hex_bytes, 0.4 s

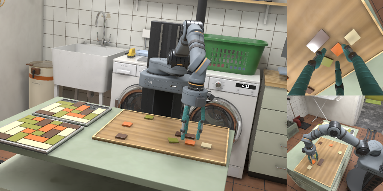R 237 525 1311, -1 100 1, 96 1 -28, 60. Camera 573, 3 27 96, 100 -9 0

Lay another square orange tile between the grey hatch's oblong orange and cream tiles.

7E88578307FE8027CA872
